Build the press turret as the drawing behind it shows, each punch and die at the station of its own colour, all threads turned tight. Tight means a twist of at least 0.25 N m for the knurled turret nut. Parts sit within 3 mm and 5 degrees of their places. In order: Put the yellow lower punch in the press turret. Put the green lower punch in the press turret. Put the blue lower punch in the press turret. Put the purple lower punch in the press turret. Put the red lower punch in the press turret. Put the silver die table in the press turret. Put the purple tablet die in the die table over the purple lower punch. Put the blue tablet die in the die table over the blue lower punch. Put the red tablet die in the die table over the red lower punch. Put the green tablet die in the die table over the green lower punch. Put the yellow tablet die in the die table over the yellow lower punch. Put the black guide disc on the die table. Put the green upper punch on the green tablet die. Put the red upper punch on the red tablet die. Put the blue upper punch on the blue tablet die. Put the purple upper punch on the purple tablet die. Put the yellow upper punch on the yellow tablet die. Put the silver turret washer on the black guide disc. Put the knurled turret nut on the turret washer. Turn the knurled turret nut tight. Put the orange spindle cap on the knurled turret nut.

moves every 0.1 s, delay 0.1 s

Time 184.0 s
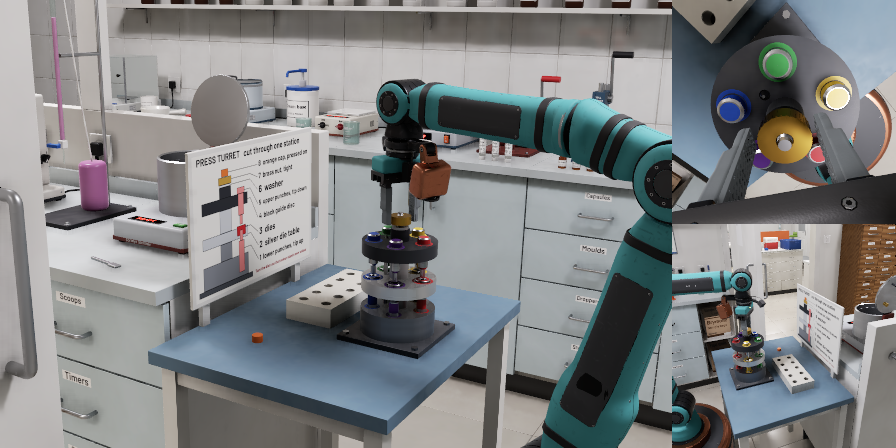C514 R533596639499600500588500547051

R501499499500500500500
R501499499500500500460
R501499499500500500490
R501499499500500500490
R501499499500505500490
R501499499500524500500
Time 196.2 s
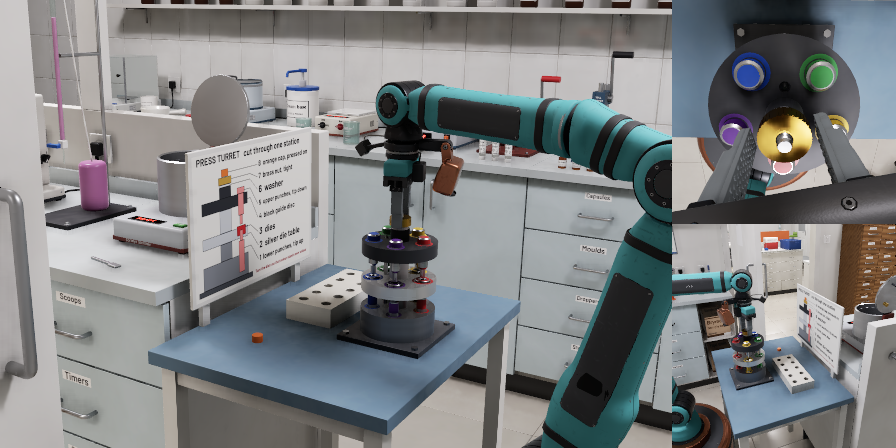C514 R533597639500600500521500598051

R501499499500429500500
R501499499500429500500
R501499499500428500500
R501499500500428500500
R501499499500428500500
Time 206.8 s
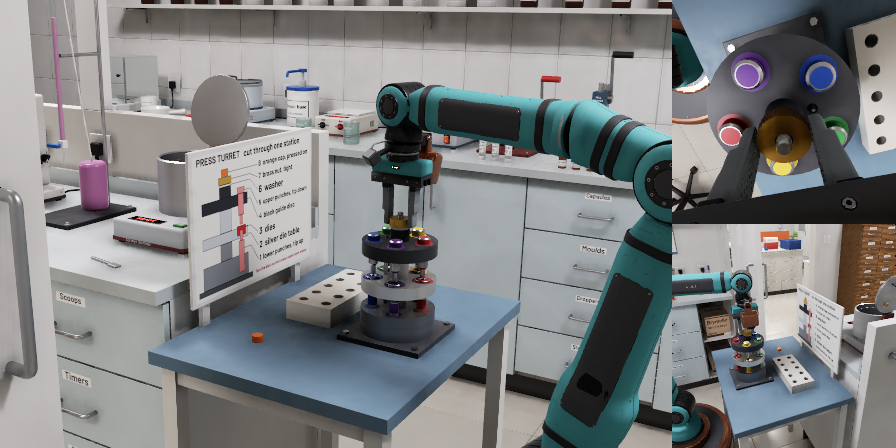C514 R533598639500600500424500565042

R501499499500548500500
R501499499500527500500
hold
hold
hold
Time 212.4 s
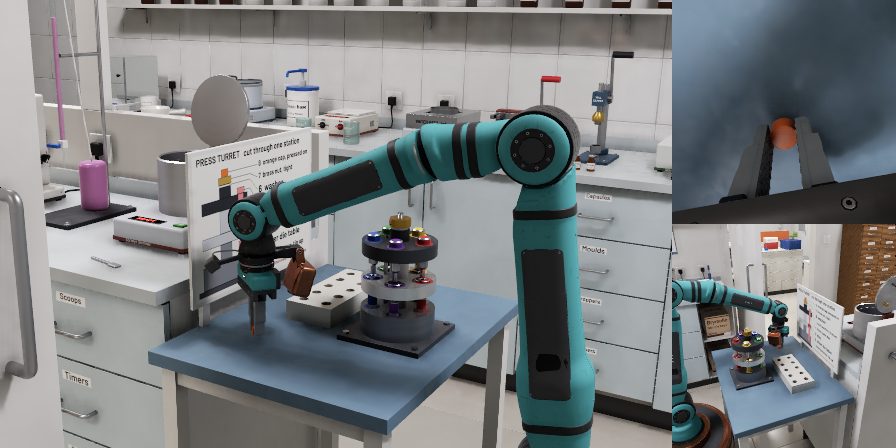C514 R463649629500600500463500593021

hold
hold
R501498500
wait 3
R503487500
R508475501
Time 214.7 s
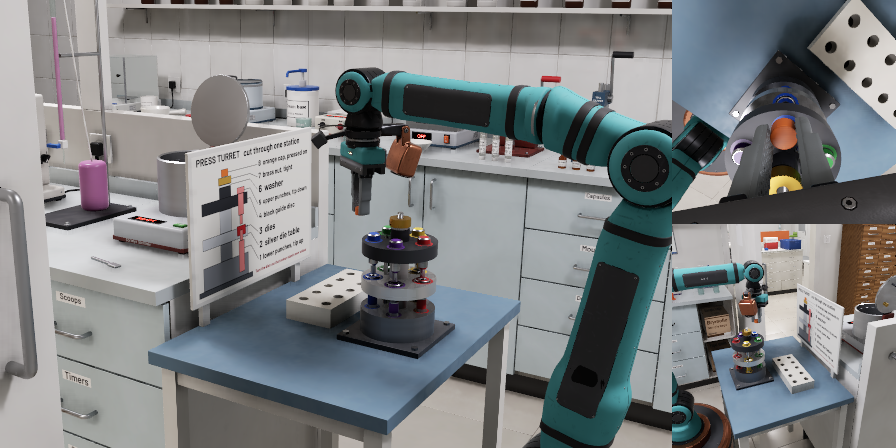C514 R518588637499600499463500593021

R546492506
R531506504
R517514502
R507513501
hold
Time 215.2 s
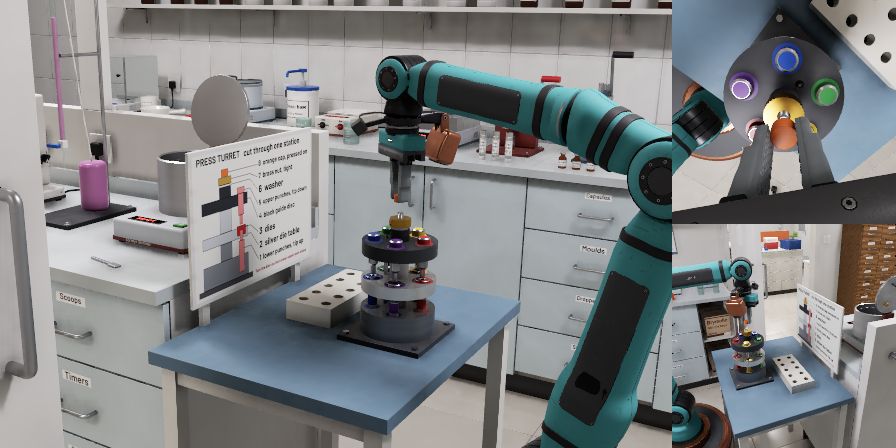C514 R532586639500600499463500593021

hold
hold
hold
R501503498501500499500
R500507498
R500509498
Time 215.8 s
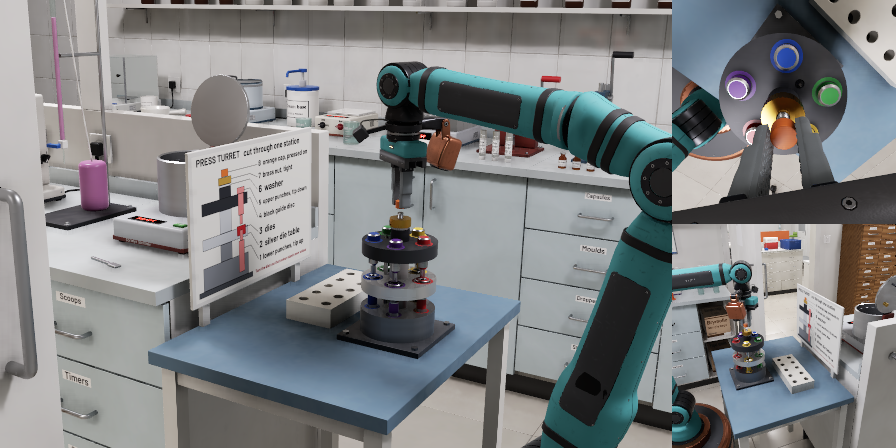C514 R533589639500600500463500593021

R500509499
R501508499
R501507499
R501506499
R501507499
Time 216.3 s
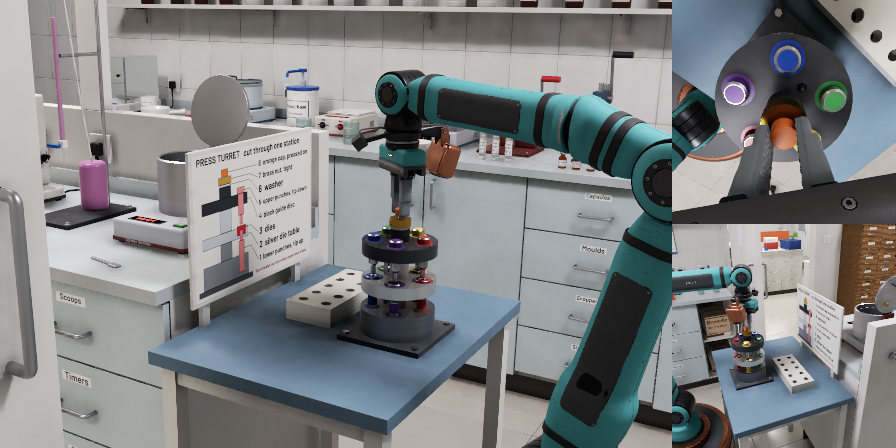C514 R533592639501600500463500593021

R501507499
R501508499
R501509499
R501508499
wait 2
R501504499
R501500499499500499513
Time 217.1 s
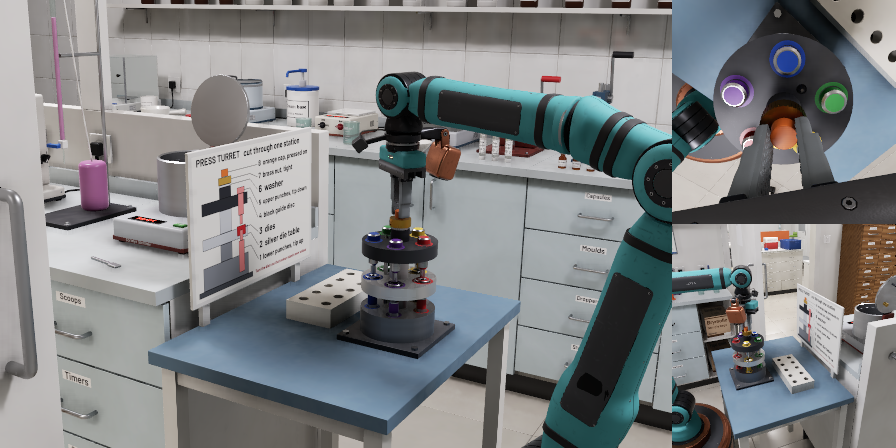C514 R533593639500600501463499593021

R501499499
hold
hold
R501497499
R501492499
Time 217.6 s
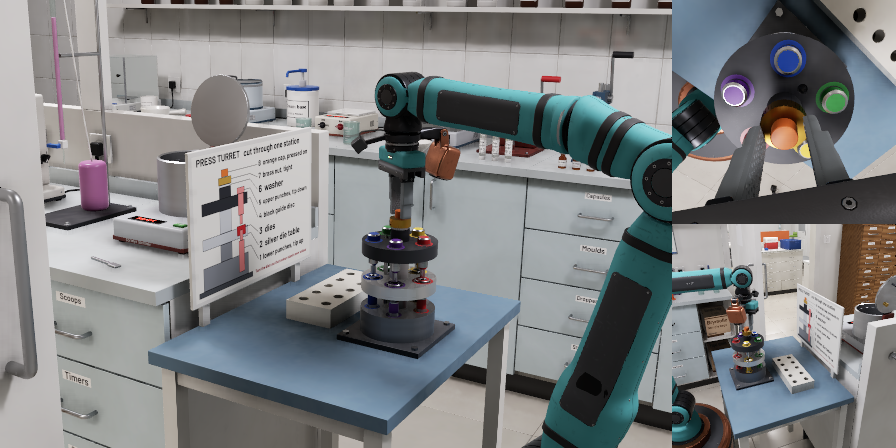C514 R533593639501600500463501593034

R501483499
R501467499
R500452500500500500516
R500440499
R501435499
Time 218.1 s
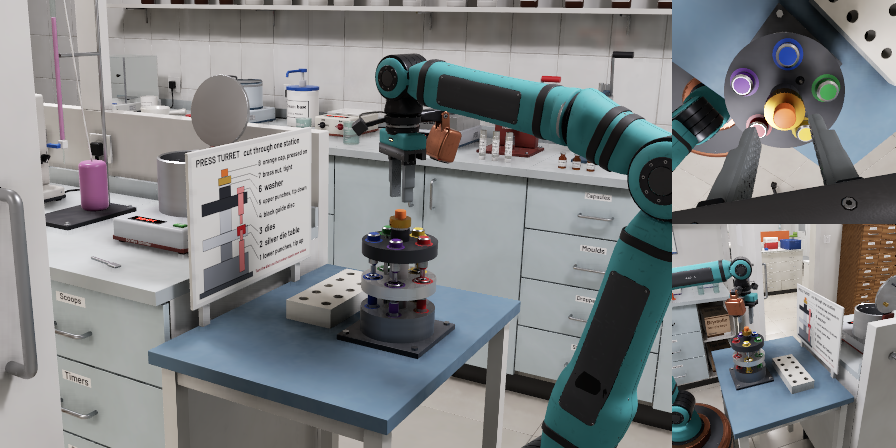C514 R533580639501600500463501593050

R501438499
R502446499
R501464499
hold
hold
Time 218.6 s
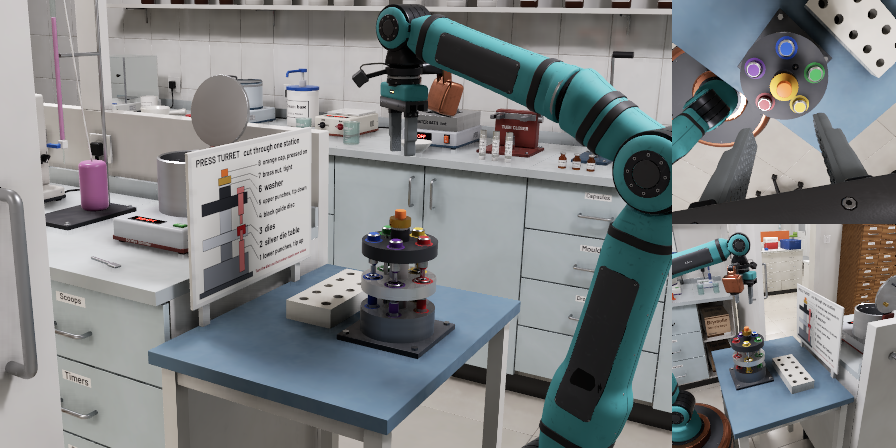C514 R533561639501600500463501593050

hold
hold
hold
hold
hold
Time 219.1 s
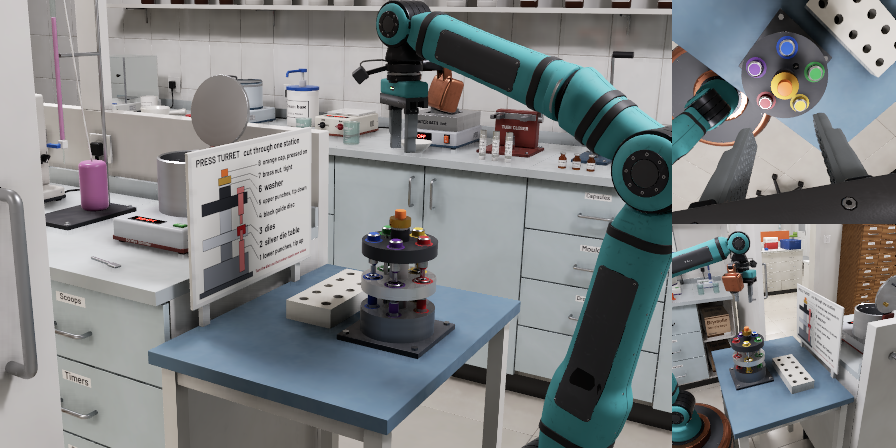C514 R533560639501600500463501593050

hold
hold
hold
hold
hold
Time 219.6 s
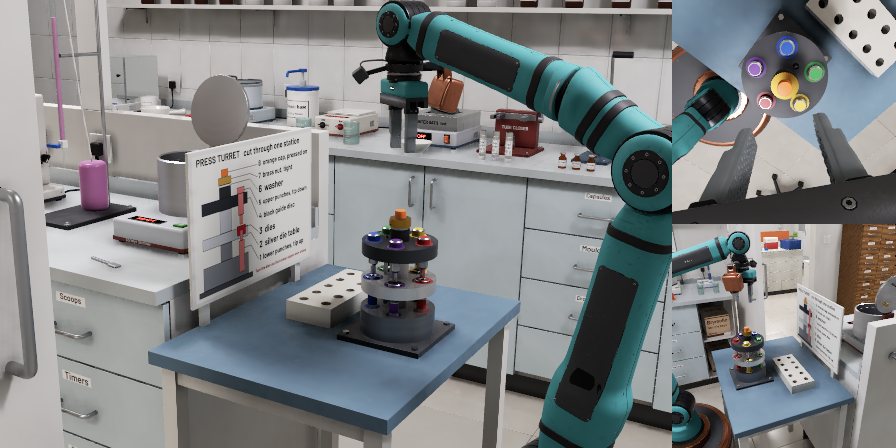C514 R533560639501600500463501593050

done
